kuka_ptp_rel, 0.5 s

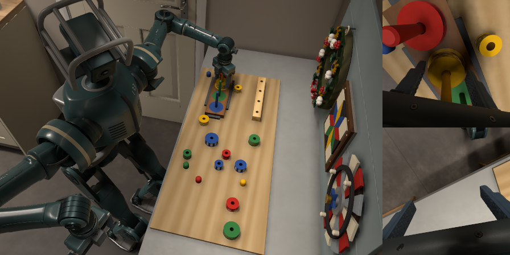R joints 28 105 -9 125 -67 98 -148, 291 -389 240, 0 0 -100, 0 100 0, 110. L joints 90 112 -99 110 87 -82 -116, 250 553 62, 0 0 -100, 91 -42 0, 68. Torso joints 342. Base. Camera 660 -532 1121, -30 56 -78, 88 48 0

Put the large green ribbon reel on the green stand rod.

R: PTP_REL {A1 0.03, A2 -0.01, A3 -0.08, A4 -0.02, A5 -0.03, A6 -0.03, A7 -0.04}
L: PTP_REL {A1 0.67, A2 0.20, A3 6.58, A4 0.99, A5 2.17, A6 -6.87, A7 0.61}
L: GRIP(70.9)
